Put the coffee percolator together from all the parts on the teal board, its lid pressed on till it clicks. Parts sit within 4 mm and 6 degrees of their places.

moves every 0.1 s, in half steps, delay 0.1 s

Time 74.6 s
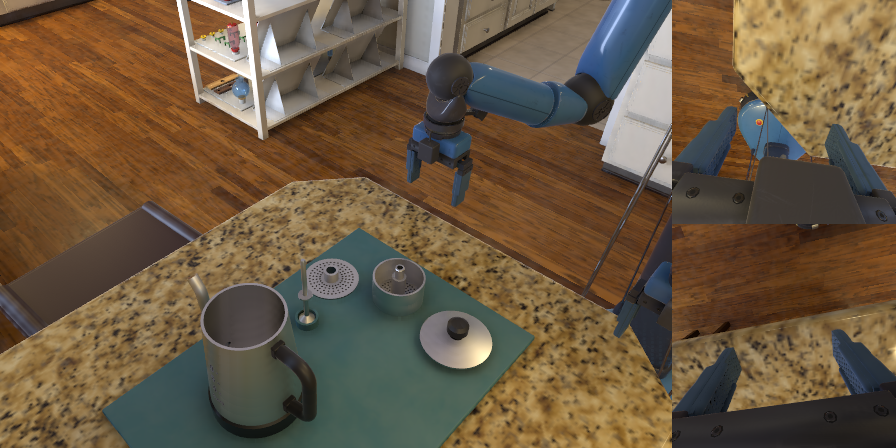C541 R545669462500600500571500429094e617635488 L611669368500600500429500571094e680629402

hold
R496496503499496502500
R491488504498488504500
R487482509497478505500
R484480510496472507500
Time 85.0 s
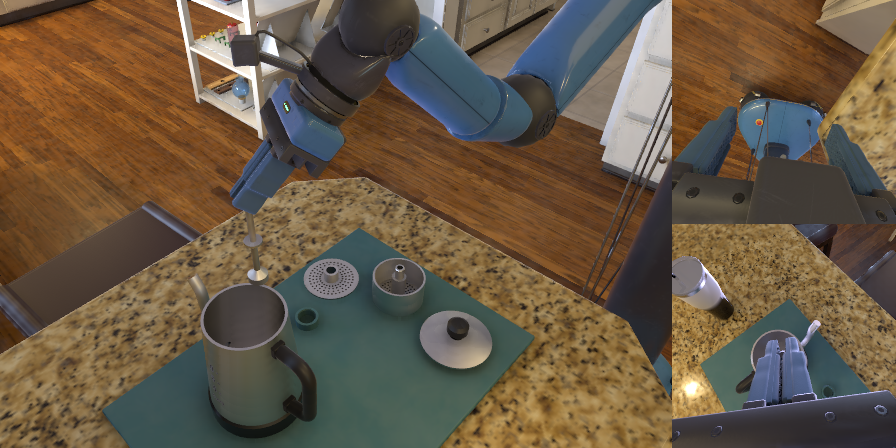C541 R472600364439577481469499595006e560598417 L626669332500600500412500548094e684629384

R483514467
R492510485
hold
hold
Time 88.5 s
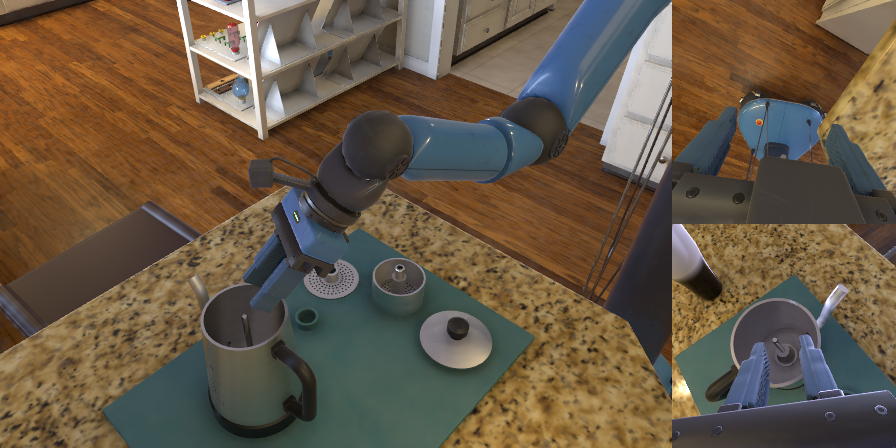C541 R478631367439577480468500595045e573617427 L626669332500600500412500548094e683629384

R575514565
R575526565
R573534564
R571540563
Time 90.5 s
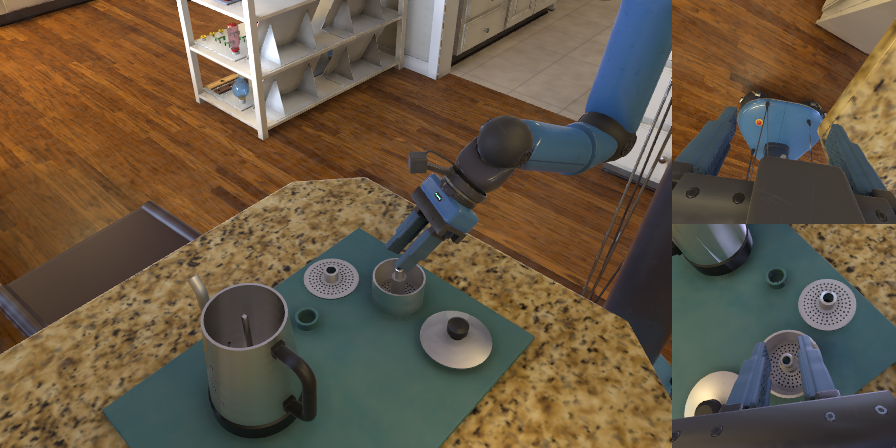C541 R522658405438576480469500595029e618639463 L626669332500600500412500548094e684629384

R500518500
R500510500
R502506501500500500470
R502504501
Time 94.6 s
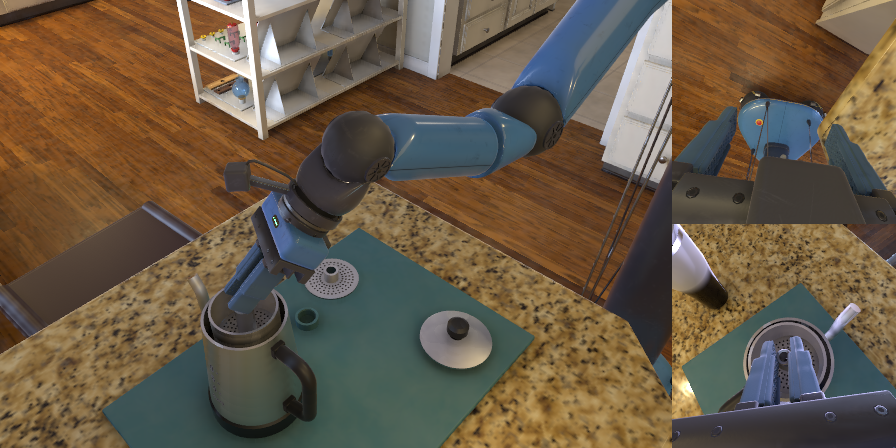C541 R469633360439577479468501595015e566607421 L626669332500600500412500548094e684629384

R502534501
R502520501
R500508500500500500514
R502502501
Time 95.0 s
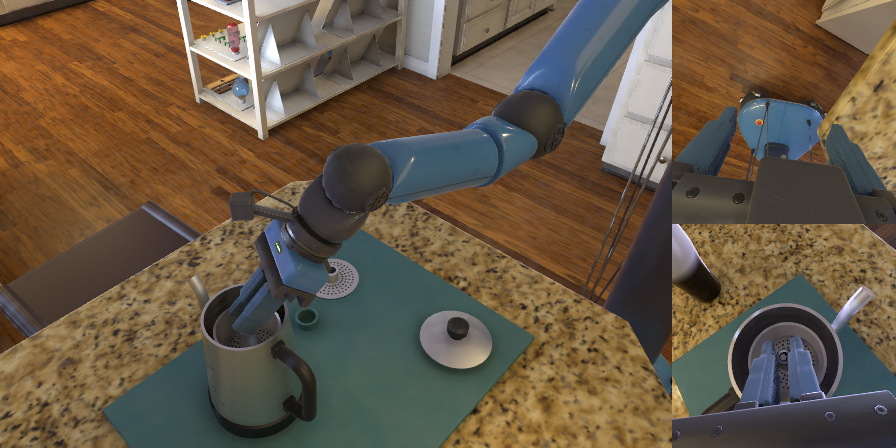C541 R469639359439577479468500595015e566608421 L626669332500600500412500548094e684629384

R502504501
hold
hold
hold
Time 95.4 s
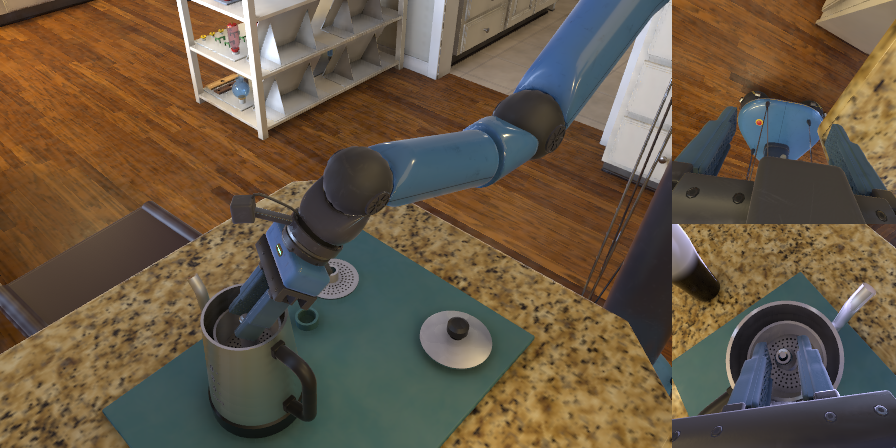C541 R469640359439577479468500595029e566608421 L626669332500600500412500548094e684629384

hold
hold
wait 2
R499478502
R502458505502502501519
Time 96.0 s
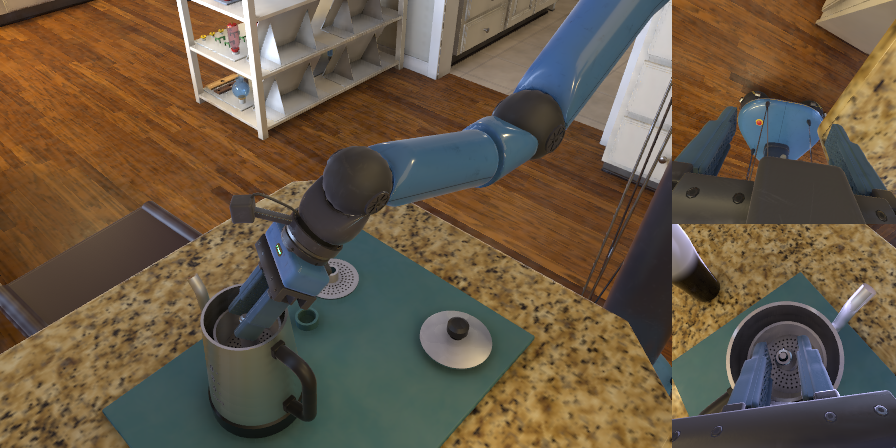C541 R469638360439577479468500595029e566608421 L626669332500600500412500548094e684629384

R510456521
R519466538500502500500
R529476564500504500500
R536488581500504500500
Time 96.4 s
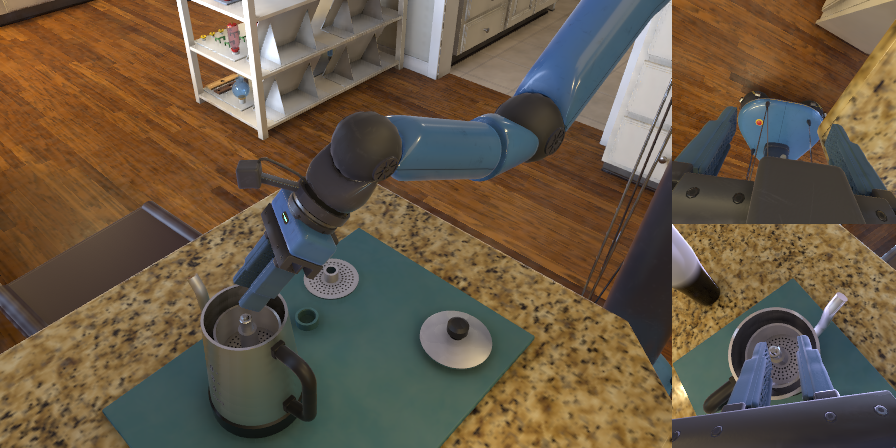C541 R472631365439577481470500595036e567610423 L626669332500600500412500548094e683629384

R538506589500506500500
R538522589500506500500
R537542581501506498500
R534558575501506498500
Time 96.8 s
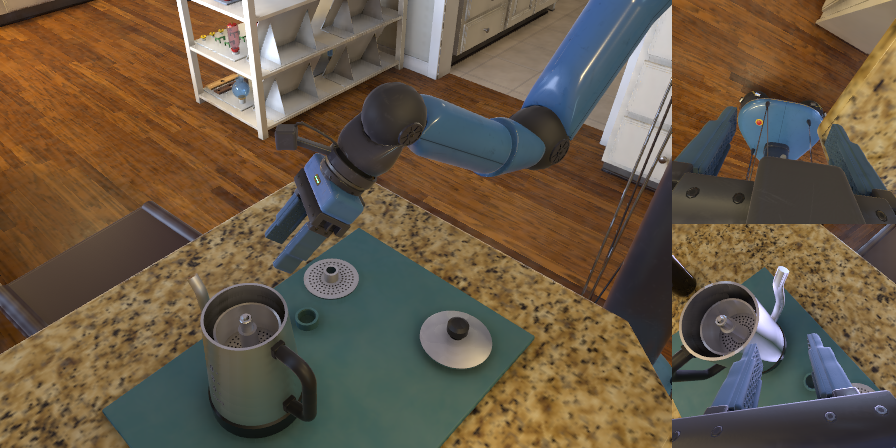C541 R482635387438577483474500597048e578624436 L626669332500600500412500548094e683629384

R532566570500508500500
R530566569500508500500
R532566570502506501500
R531564572502506501500
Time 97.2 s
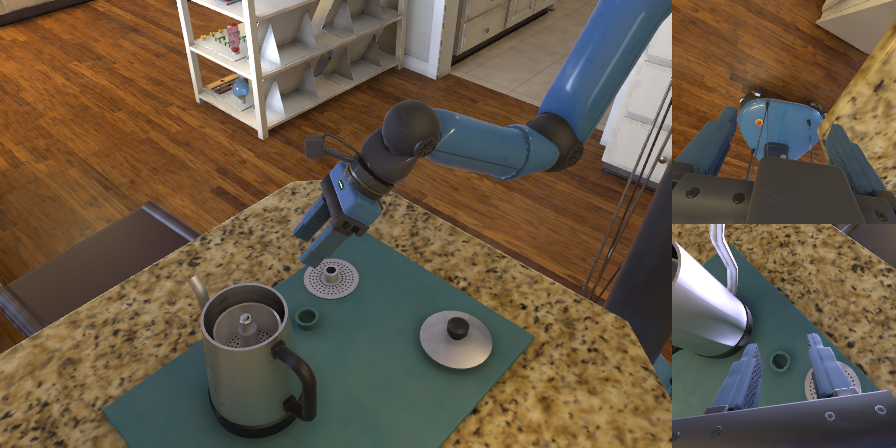C541 R488649402437577487479500598048e590633447 L626669332500600500412500548094e684629384

R529562566
R525558557500504500500
R519548538
R510536521
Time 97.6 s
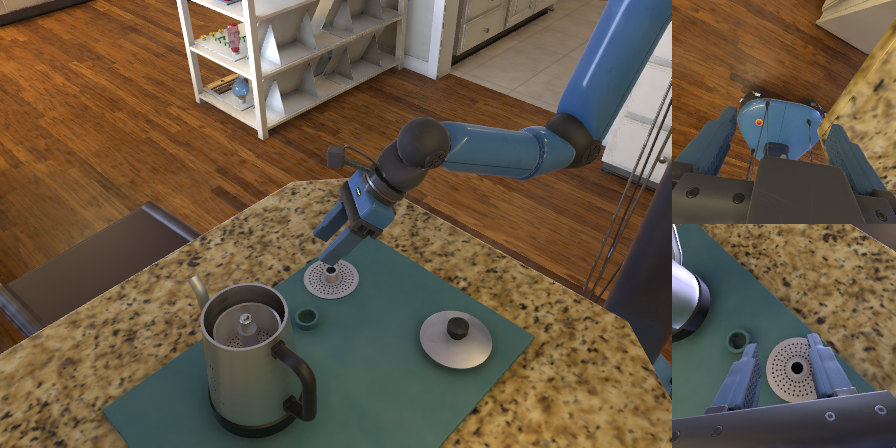C541 R494662414437576488482500598048e601637455 L626669332500600500412500548094e684629384

R503520508
hold
R500500500
hold
R502502501500500500491
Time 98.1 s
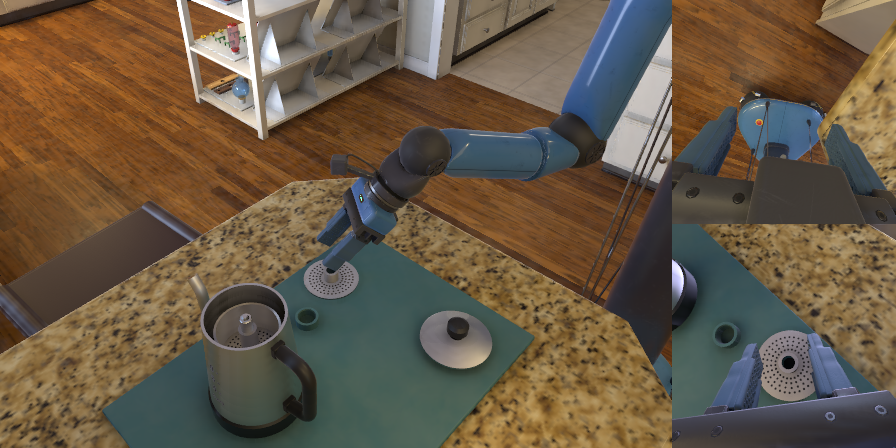C541 R494665415437577489482500598048e602637456 L626669332500600500412500548094e684629384

R500514500
R500528500498502499500
R502538501
R502540501500500500500
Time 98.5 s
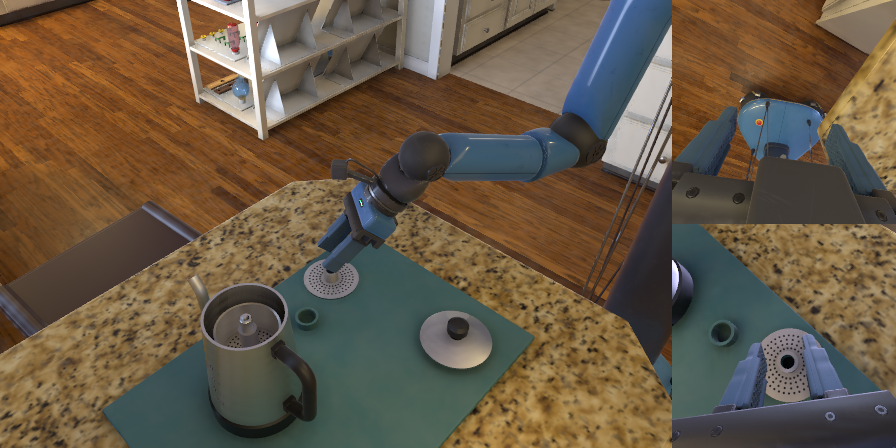C541 R494668415437577489483500598039e602637456 L626669332500600500412500548094e684629384

R502530501
R502518501
R500510500
R500506500500500500461
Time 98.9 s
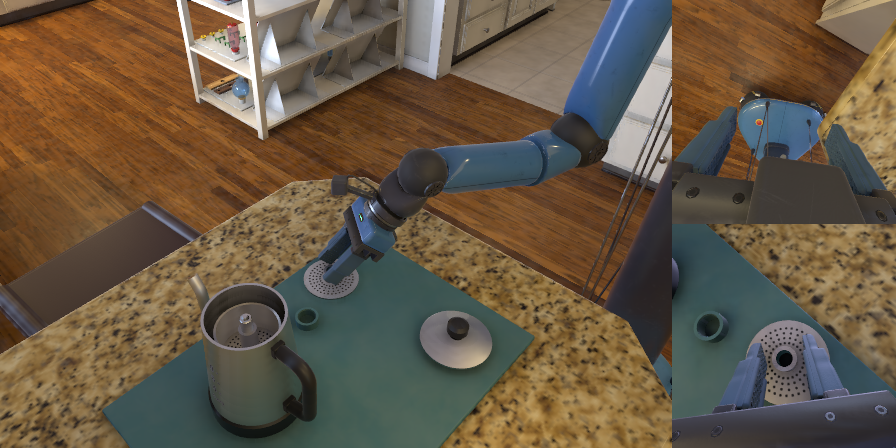C541 R495675415437577489483500598039e603637456 L626669332500600500412500548094e684629384

R500504500
hold
R500502500
hold
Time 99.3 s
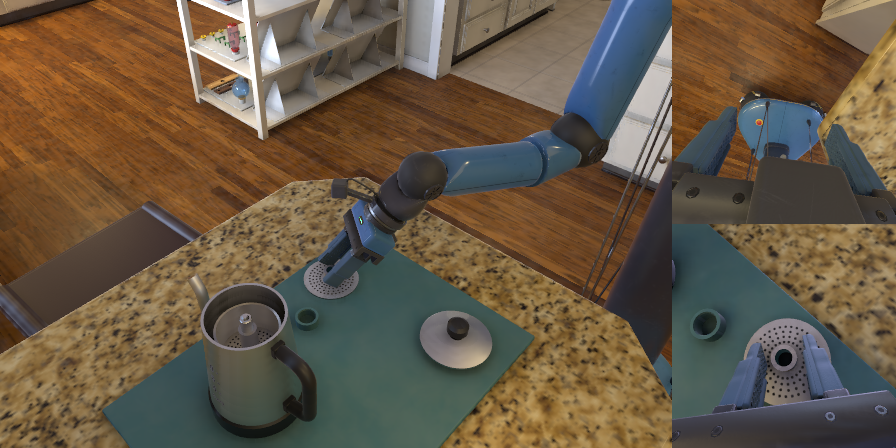C541 R494676415437577489483500598039e603637456 L626669332500600500412500548094e684629384

hold
hold
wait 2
R500476496
R496450489
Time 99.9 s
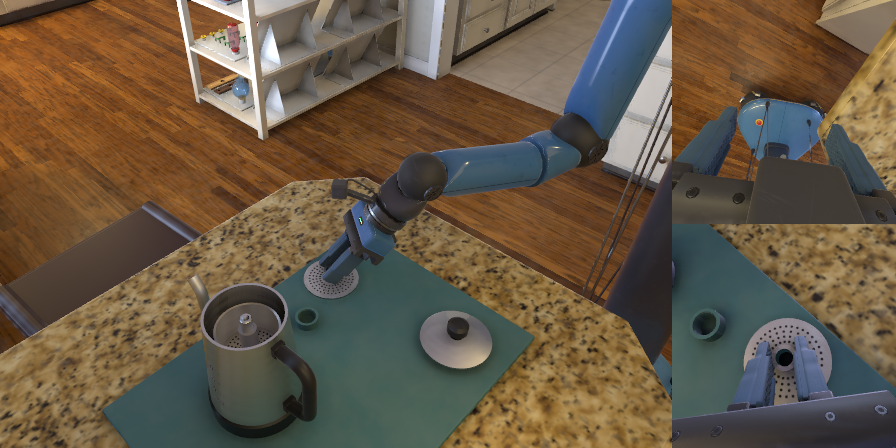C541 R494676415437577489483500598023e603637456 L626669332500600500412500548094e684629384

R488432471500498500500
R479424453500496500500
R472418444500496500500
R471420441500496500500
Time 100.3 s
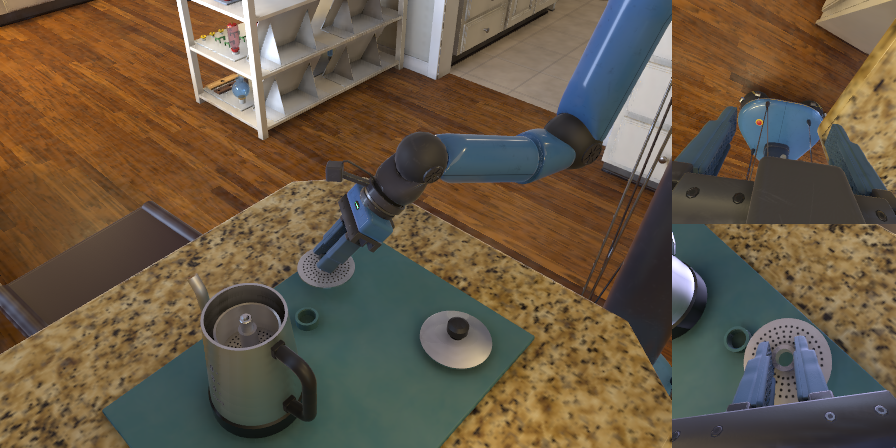C541 R492662409437577488481500598023e598636453 L626669332500600500412500548094e684629384

R474418440500494500500
R473418442500494500500
R473416442500494500500
R475418443500494500500
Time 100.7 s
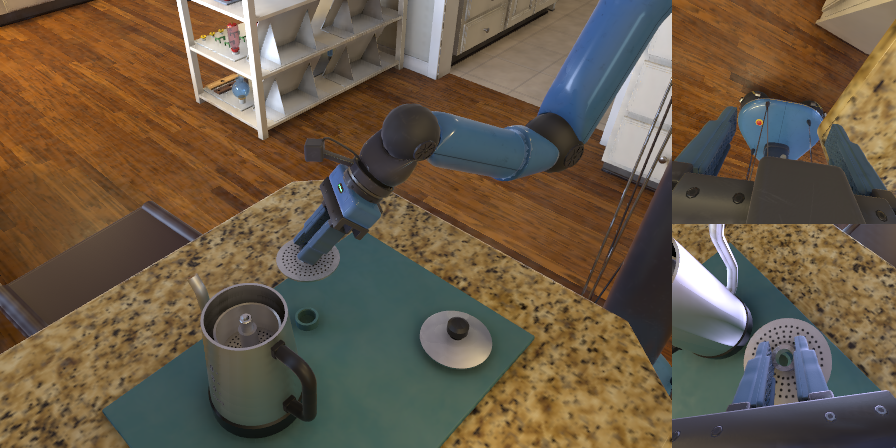C541 R486644396437577485477500597023e586630443 L626669332500600500412500548094e684629384

R474420440500494500500
R471428436500494500500
R467454427500494500500
R464482419498494499500
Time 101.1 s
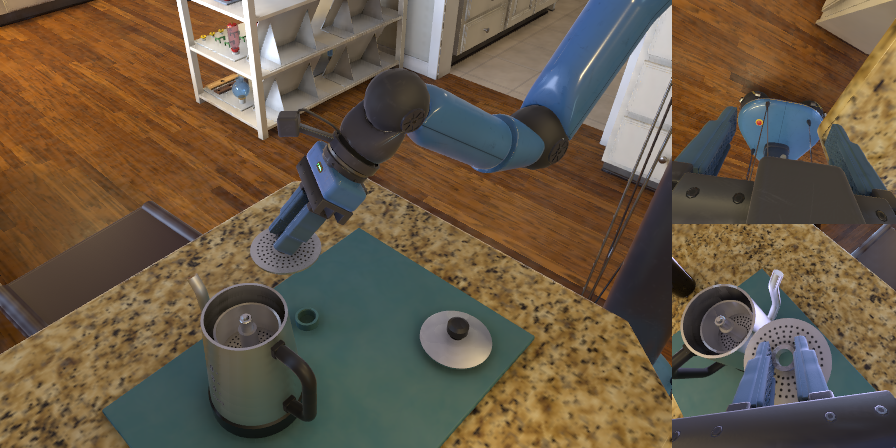C541 R480627383438577483473500596023e574620433 L626669332500600500412500548094e684629384

R463502417
R464514419499496502500
R474518440
R485518463
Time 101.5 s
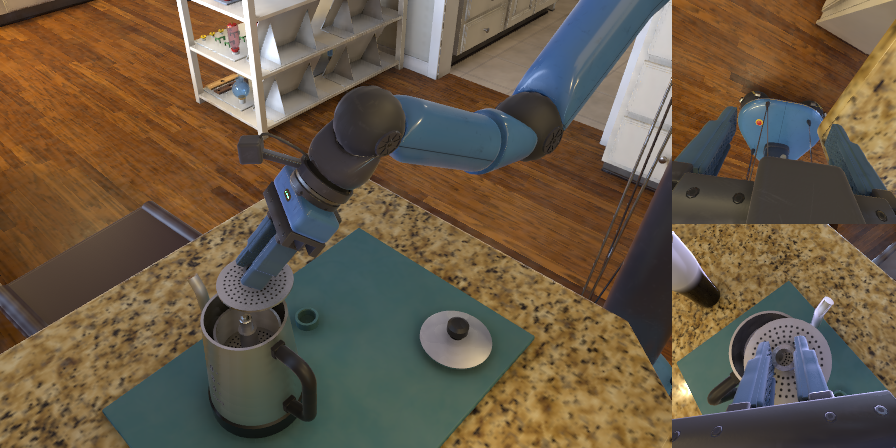C541 R471627363439577481470500595023e565607421 L626669332500600500412500548094e684629384

R495512484
hold
hold
R499500502
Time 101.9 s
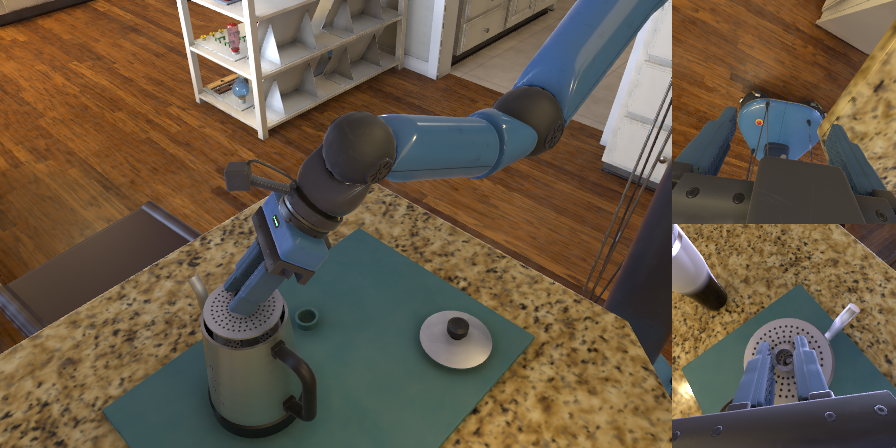C541 R469629359439577480469500595023e565606420 L626669332500600500412500548094e684629384

hold
R500500500
R501508498500498500500
R500516500
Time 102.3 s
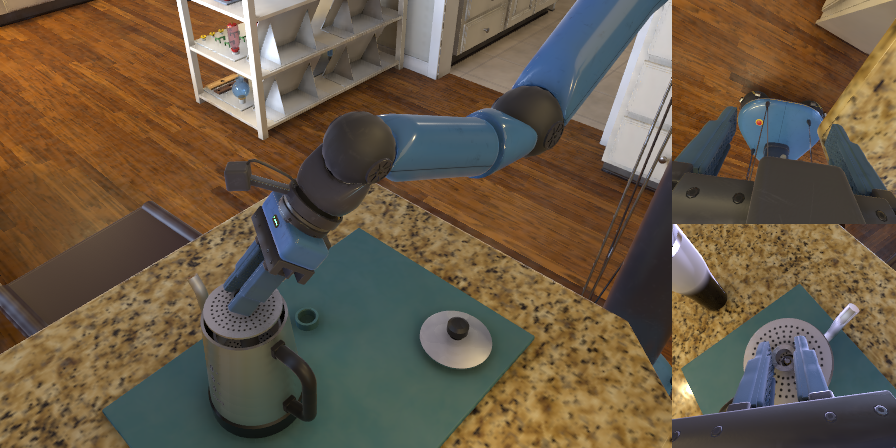C541 R469629359439577480469500595023e565606420 L626669332500600500412500548094e684629384

R499520502
R500520500
R500520500
R500520500
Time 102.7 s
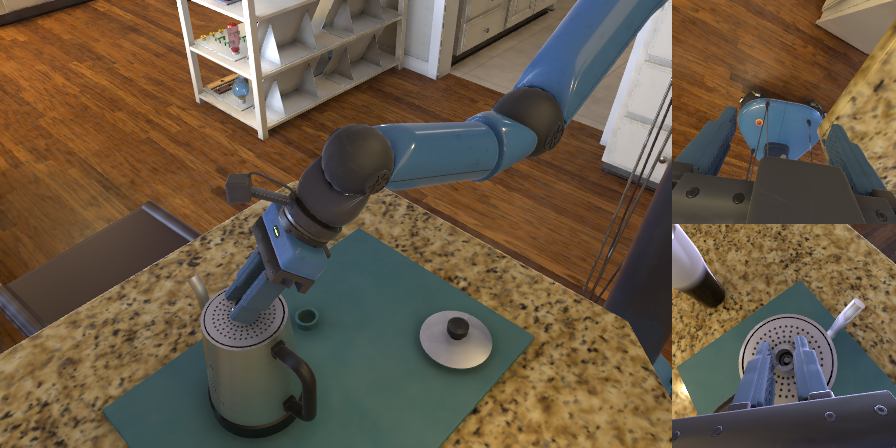C541 R469634359439577480469500595023e565607420 L626669332500600500412500548094e684629384

R502520501
R502516501
R500512500
R500508500501500498514
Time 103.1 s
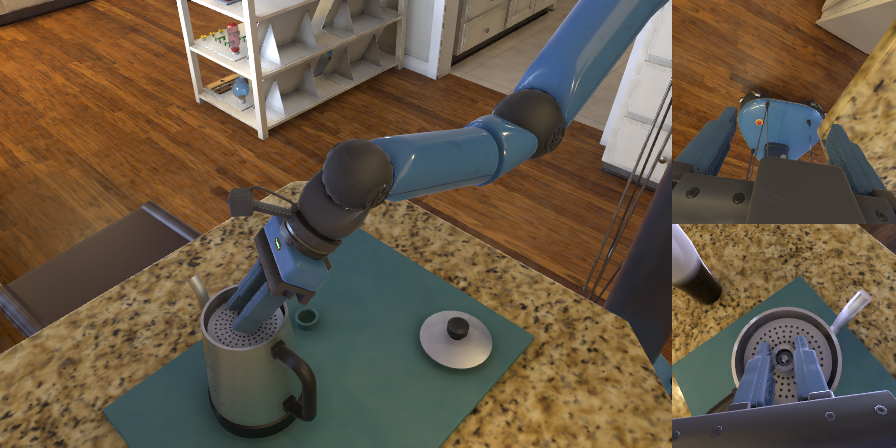C541 R469638359439577480469500595023e566608421 L626669332500600500412500548094e684629384

hold
R502504501
hold
R500500500
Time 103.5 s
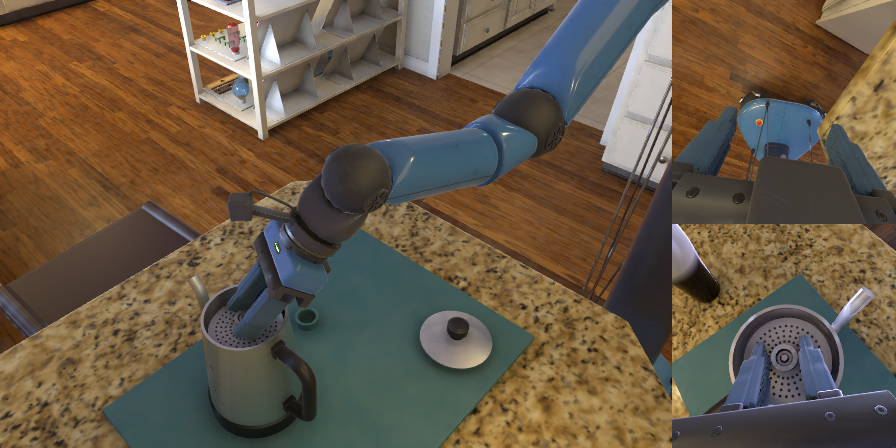C541 R469639359440577480469500595037e566608421 L626669332500600500412500548094e684629384

hold
hold
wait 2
R502476501499500502500
R505454503499500502517
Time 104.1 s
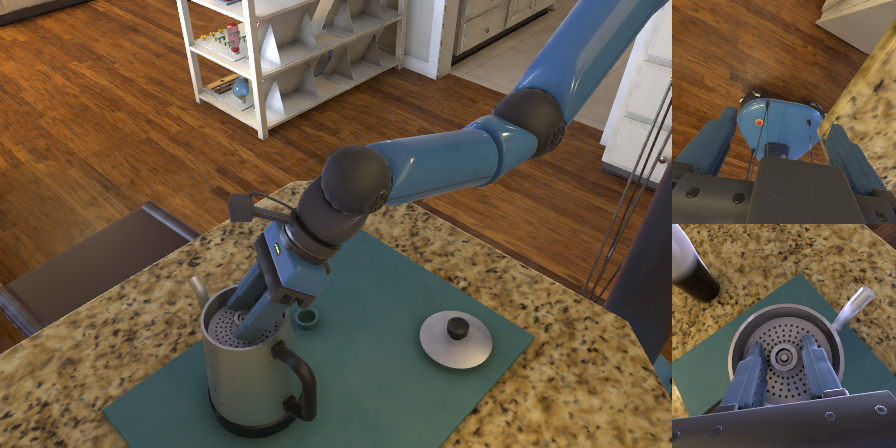C541 R469639359440577480469500595037e566608421 L626669332500600500412500548094e684629384

R525458508499498502500
R549474514500496500500
R574492522502494501500
R592508526500492500500
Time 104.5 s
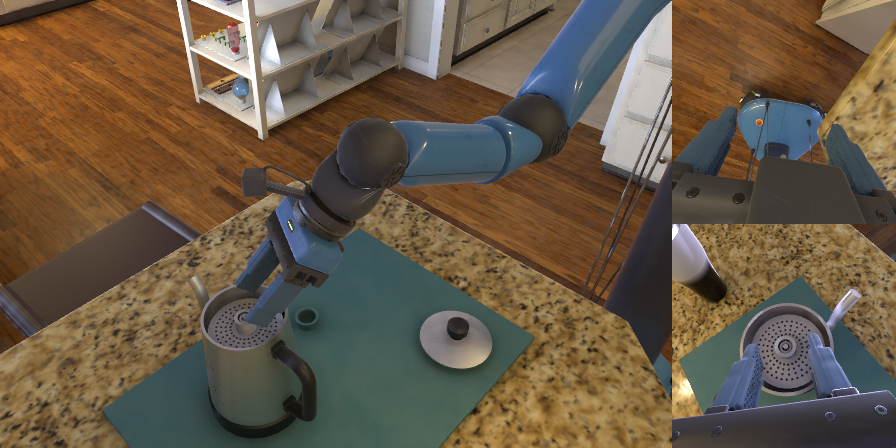C541 R475632361439576479467500594054e569611422 L626669332500600500412500548094e683629384

R601522531500490500500
R601530531500488500500
R599538530501488498500
R597542529501488498500
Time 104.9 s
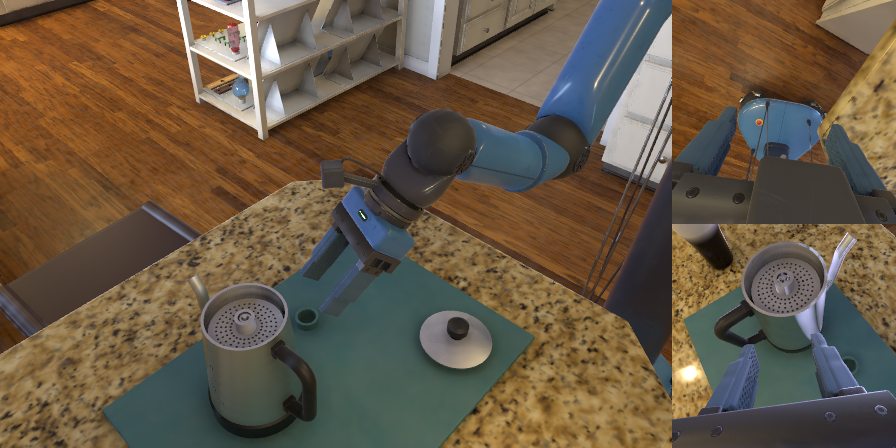C541 R496635367440576474460500592054e584625431 L626669332500600500412500548094e684629384

R598546527500486500500
R597546529500486500500
R597546529500488500500
R596546528500490500500
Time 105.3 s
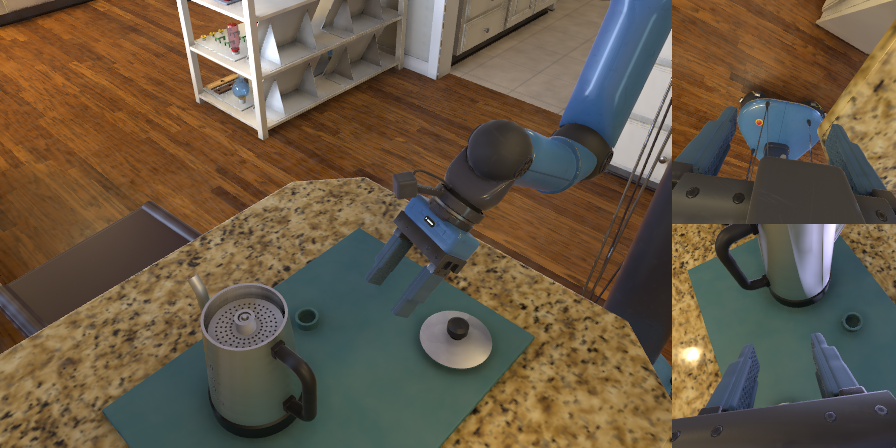C541 R517644373443576468451500587054e600635444 L626669332500600500412500548094e683629384

R592544526501490498500
R584544524501492498500
R559540516500494500500
R533534510
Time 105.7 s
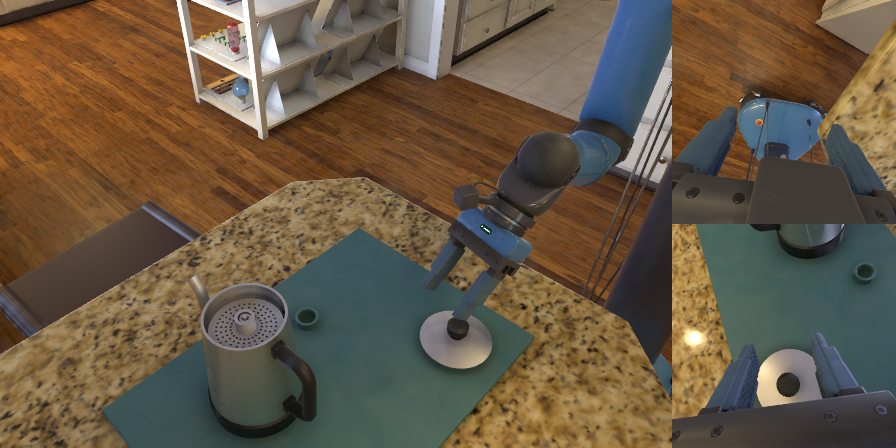C541 R539655380446576464445500583054e617639461 L626669332500600500412500548094e683629384

R513520504
hold
R500502500
hold
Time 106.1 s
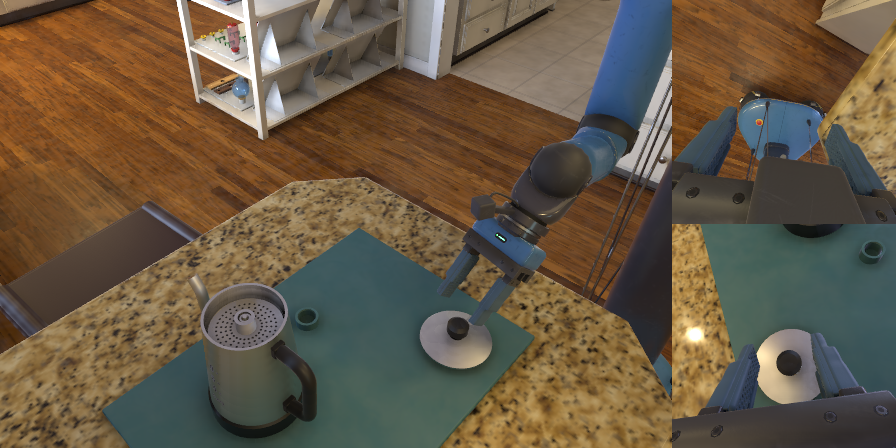C541 R542659381446576464444500583054e619639463 L626669332500600500412500548094e684629384

R502502501500500500493
R502514501
R502532501501498498500
R501542503
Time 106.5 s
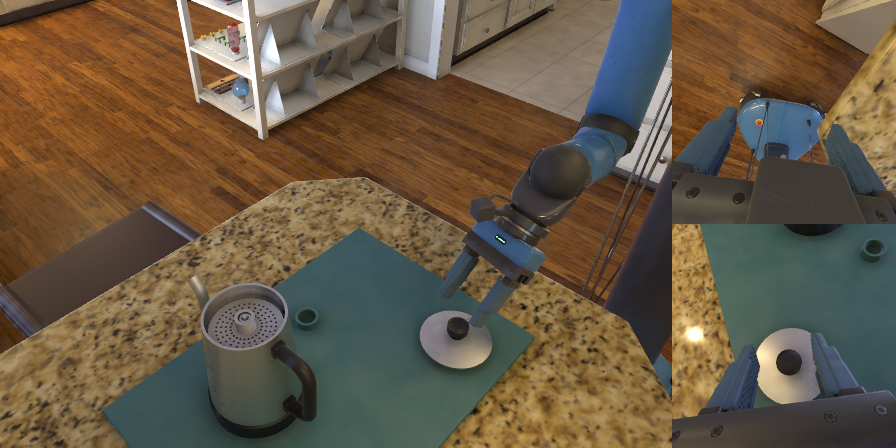C541 R542661381446576464444500583054e619639464 L626669332500600500412500548094e684629384

R499544502
R500534500
R500520500
R502510501
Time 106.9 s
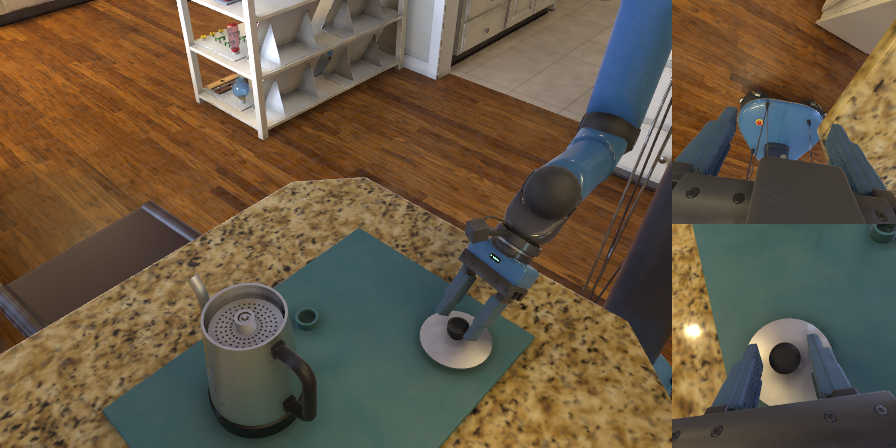C541 R542669381447577464443500582047e620639465 L626669332500600500412500548094e684629384

R500506500500500500460
R500506500500500500460
R500504500500500500460
hold
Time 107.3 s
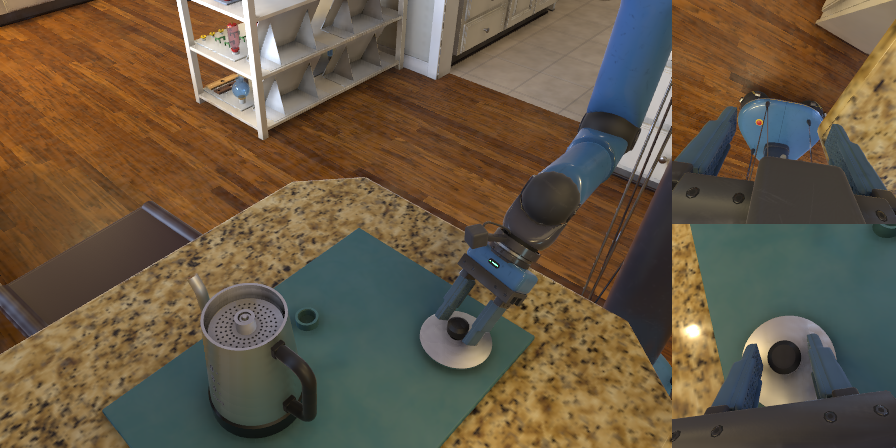C541 R542672381447577464443500582047e620639465 L626669332500600500412500548094e684629384

R500500500500500500460
R500500500500500500468
hold
hold
hold
